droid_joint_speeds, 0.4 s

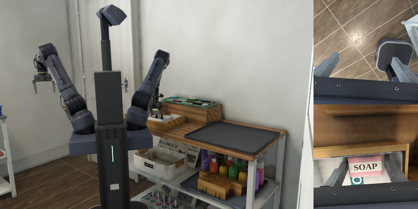R joints 23 30 6 109 -47 37 67, 435 -356 30, 9 -11 -99, -76 -65 0, 76. L joints 19 9 -3 82 -18 82 -20, 400 437 275, 0 0 -100, 0 -100 0, 110. Torso joints 484. Base. Camera -1534 2 552, 96 -18 -21, -19 -98 -2

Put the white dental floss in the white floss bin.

[0.08, -0.45, 0.19, -0.11, 0.41, 0.48, -0.50, 0.53, 0.00, 0.00, 0.00, 0.00, 0.00, 0.00, 0.00, 0.00, 0.000, 0.000, 0.000, 0.000]
